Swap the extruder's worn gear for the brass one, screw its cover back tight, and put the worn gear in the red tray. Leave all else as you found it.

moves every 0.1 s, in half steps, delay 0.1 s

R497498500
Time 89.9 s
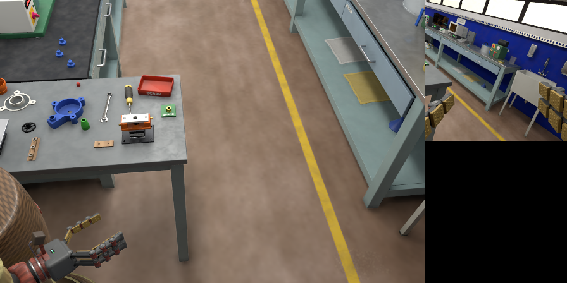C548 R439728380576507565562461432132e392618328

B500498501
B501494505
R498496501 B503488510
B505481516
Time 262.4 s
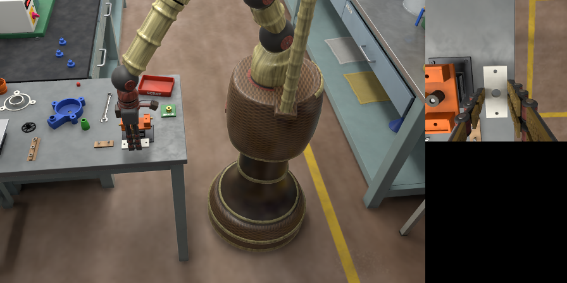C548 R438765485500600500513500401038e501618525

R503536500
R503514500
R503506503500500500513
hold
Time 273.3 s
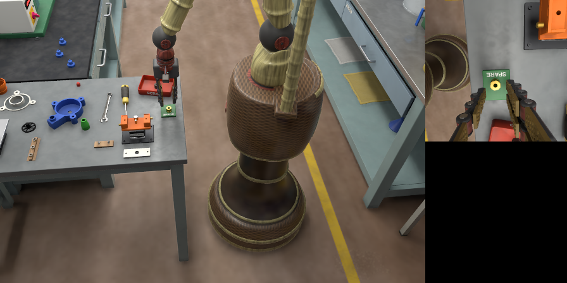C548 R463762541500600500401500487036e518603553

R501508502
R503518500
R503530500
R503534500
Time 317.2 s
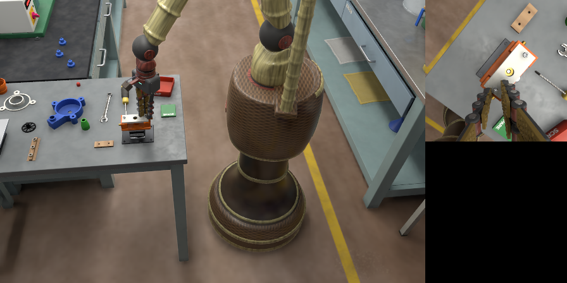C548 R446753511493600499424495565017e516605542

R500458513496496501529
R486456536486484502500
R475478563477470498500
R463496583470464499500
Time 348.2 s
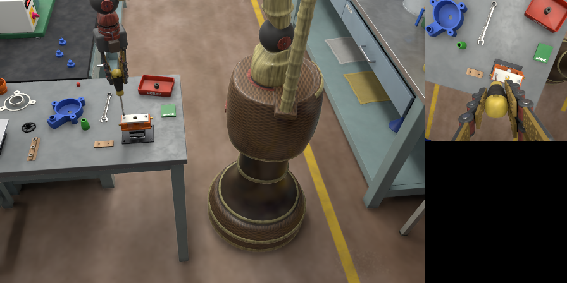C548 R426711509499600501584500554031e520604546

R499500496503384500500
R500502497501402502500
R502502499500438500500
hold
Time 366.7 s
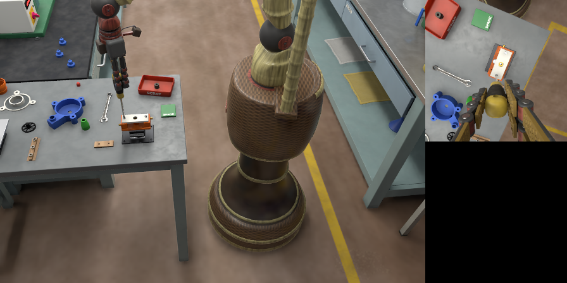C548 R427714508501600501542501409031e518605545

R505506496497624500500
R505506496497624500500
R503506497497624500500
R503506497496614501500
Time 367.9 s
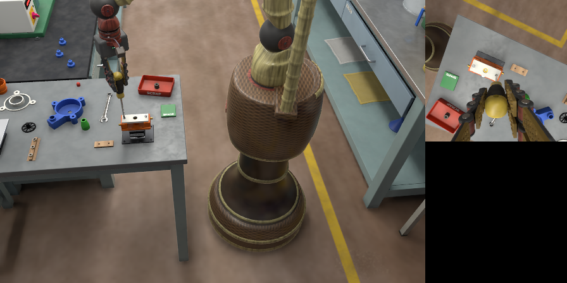C548 R427714506501600500417501445031e518606545

R503506500497536500500
R503506500497544500500
R503506500497540500500
R504506502497526500500
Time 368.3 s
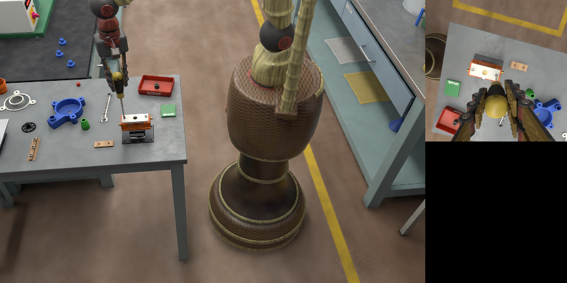C548 R427714506501600500408501462031e518606545

hold
R504506502
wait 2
R506494500500496500500
R507480502500480500500
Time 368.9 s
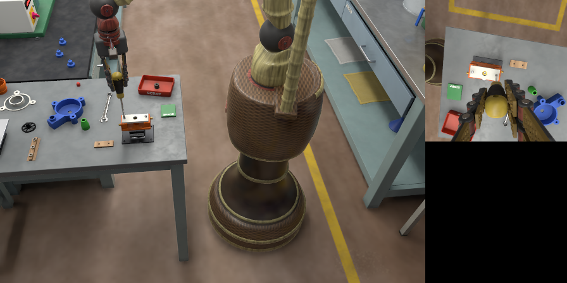C548 R427714506501600500405501467031e518606545

R510468505500442500500
R514464507500406500500
R518466509501384502500
R519470507503378500500
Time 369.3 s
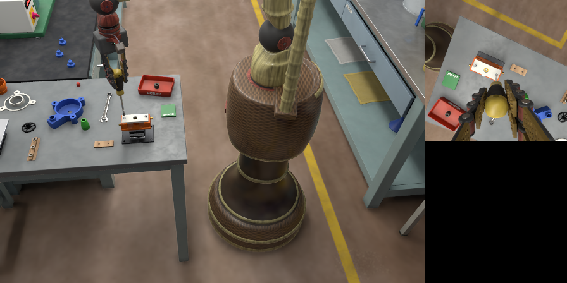C548 R428710506501600500423500436031e520604546

R521476509503378500500
R522486510503378500500
R523492512503378500500
R523494512503378500500
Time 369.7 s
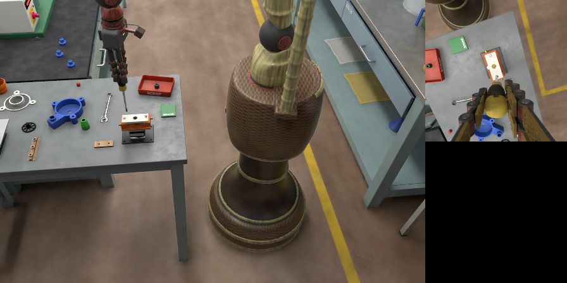C548 R431706508501600500496501400031e524602547

R525492511503378500500
R525492511503378500500
R525494511503378500500
R523494509503378500500
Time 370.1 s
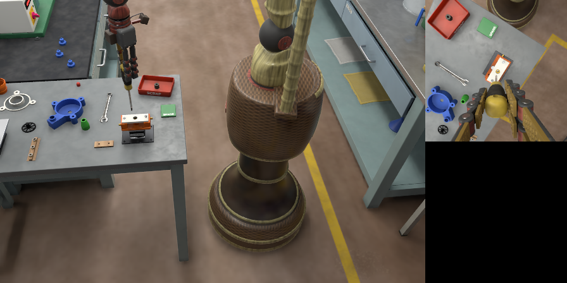C548 R436705510500600501572501431031e528600548

R525494508503378500500
R524494506502378499500
R521494503500378500500
R518498503501378502500
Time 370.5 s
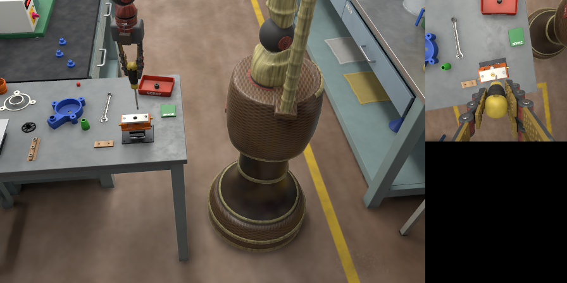C548 R440705511500600502600500508031e533599550

R517498501501378502500
R517498501503378500500
R514500498503378500500
R512502498501382502500
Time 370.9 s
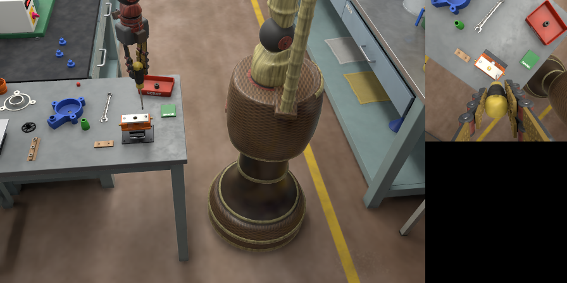C548 R443705511499600501561500580031e535598551

R509502498500398500500
R507500499500420500500
R504498499500452500500
R503498500
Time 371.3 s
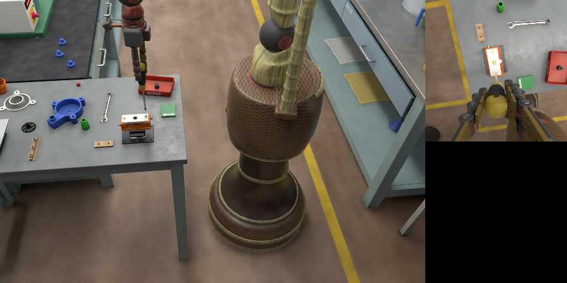C548 R444706510499600500494500600031e536598551

hold
hold
hold
R501510502
R500524500
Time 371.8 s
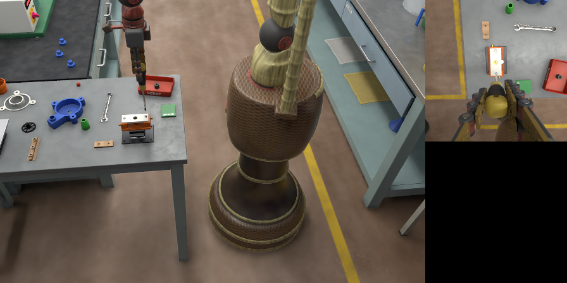C548 R444706510499600499486501599031e536598551

R500530500500498500500
R500520500
R501510502
R503506503
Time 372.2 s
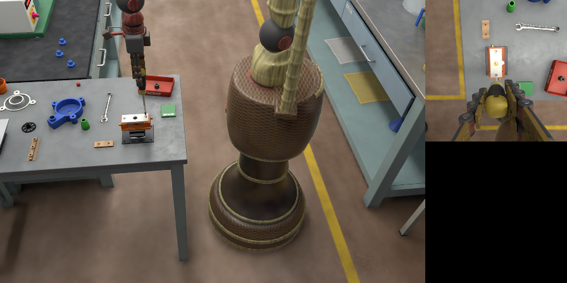C548 R444712510500600499485501599031e534599550

R504504502
R503504503
R501504502
hold
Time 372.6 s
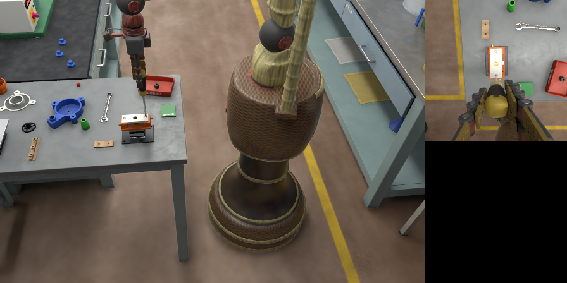C548 R444713510499600499485501599031e533599550

hold
hold
hold
R504506505500540503500
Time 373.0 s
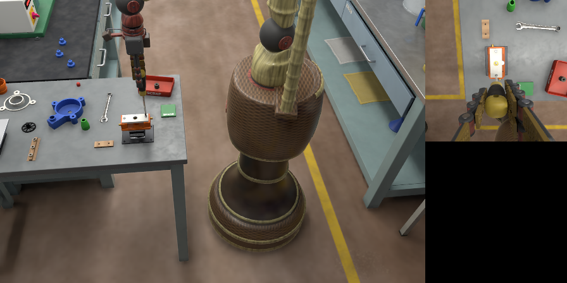C548 R444713510500600500485500599031e533600550

R505508506498580501500
R505508509498610501500
R505508509497620500500
R506508508497626500500
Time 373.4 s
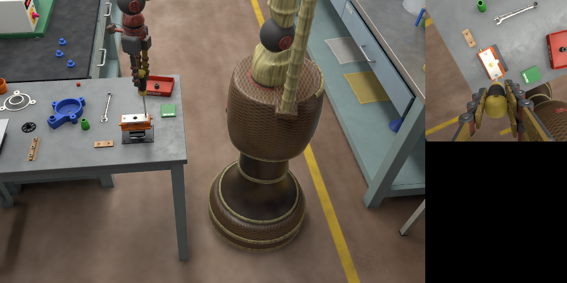C548 R444713511499600500538500592031e533599550

R508508506500628500500
R510508505500628500500
R510508505497628500500
R510508505497628500500
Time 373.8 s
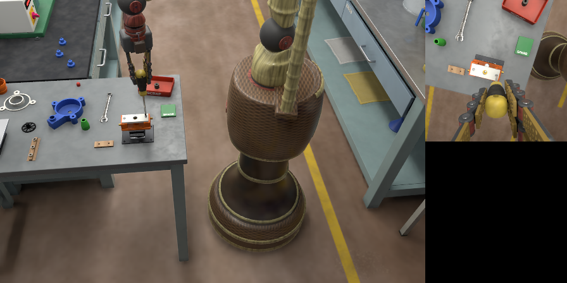C548 R445713511500600501595500530031e534599550

R508508504497628500500
R508508501497628500500
R508508501498628501500
R509508498498628501500
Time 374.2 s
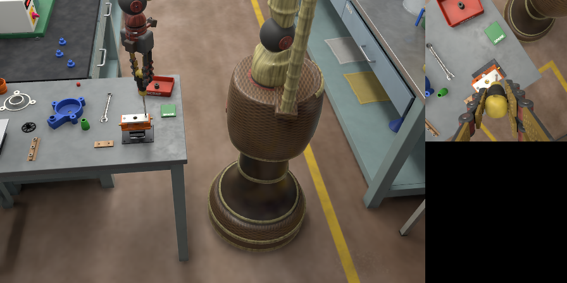C548 R446713511501600501584500446031e534599550

R506508498497626500500
R505508496497626500500
R505508496497628500500
R505508496498628501500
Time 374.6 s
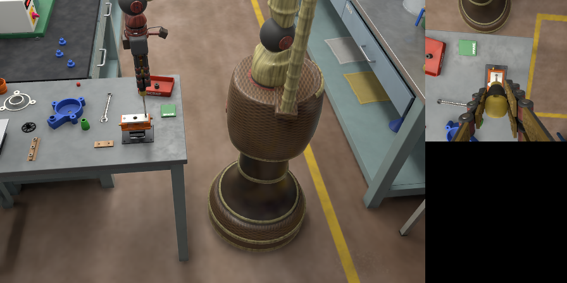C548 R447713510501600500513500401031e534599550

R502508496498628501500
R500508497497628500500
R499508498497628500500
R497508500497628500500
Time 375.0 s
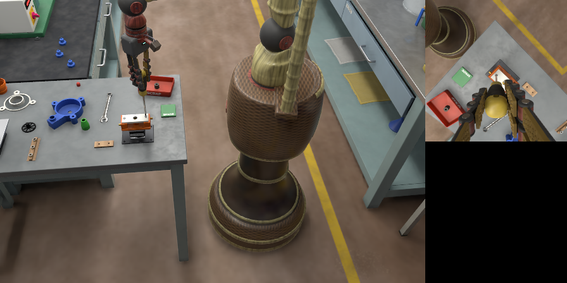C548 R446713509501600500432501426031e534599550

R497508500497628500500
R498508501497628500500
R498508501498624501500
R498508504498608501500
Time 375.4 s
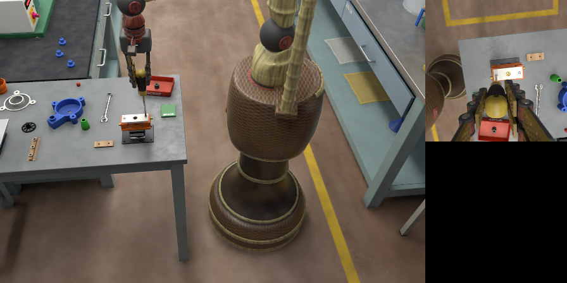C548 R445713508501600499400501504031e533599549

R498508504497586500500
R501508504498550501500
R503508503500520500500
Re500512500
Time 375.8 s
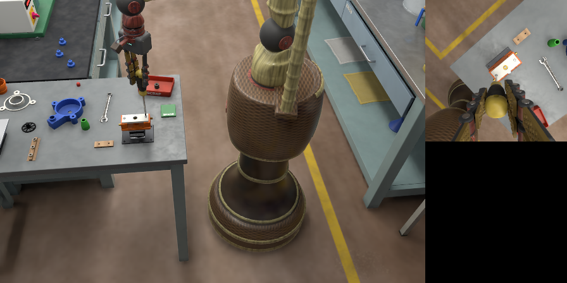C548 R445713509500600499414501551031e533599549

hold
hold
hold
R507494502501470502500
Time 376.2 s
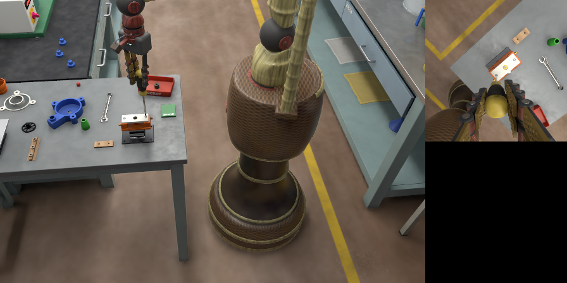C548 R445713509500600499415501552031e533600549

R508482501501436502500
R508480501501402502500
R510486502500384500500
R511494504503372500500
